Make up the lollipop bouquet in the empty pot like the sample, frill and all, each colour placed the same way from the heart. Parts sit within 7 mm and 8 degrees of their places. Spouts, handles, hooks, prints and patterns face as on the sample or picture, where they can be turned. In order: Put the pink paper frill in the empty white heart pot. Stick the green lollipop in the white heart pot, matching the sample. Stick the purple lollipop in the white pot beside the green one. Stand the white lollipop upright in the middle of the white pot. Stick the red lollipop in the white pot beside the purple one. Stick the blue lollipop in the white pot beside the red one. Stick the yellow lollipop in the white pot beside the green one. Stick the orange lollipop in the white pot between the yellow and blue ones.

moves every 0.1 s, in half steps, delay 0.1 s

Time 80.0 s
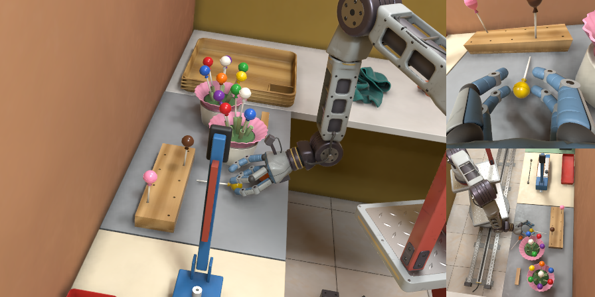C535 R533718528412547493498511599037t518473646i518527646m482526647r482474647e590593529

Rt500509500i500494500m500495500r500505500
R500500500t500504500i500496500m500501499r500500499
Rt500499500i500499500m500497499r500504499
Rt500501499i500495498m500491497r500510497
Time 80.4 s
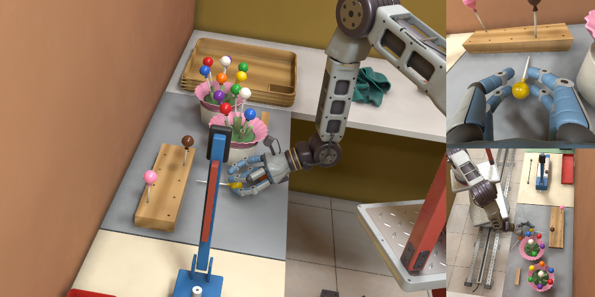C535 R533718528412547493498511599020t518483646i518519646m482523647r482477647e590594529

Rt500505498i500491497m500486496r500515496
Rt500507497i500489496m500484495r500516495
Rt500505498
Ri500496499
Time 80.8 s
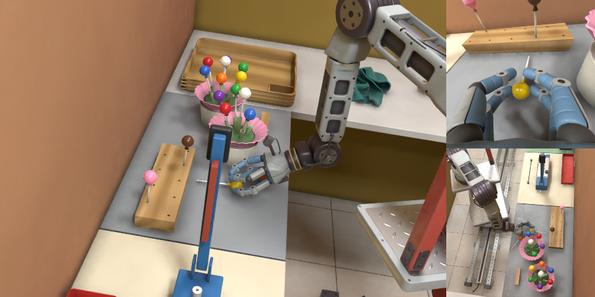C535 R532718528412547493498511599007t518487644i518510643m482522647r482479647e590594529

Rt500501500i500499500
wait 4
R511486501
R524472500499502498500
R538456504488508495500
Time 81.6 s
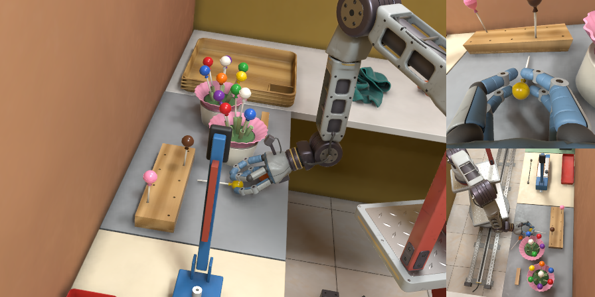C535 R534717528412547493498511599003t518489643i518508643m482522647r482479647e590593529

R543448507475514490500
R549440510467516486500
R548440509466518485500
R546440510466518485500
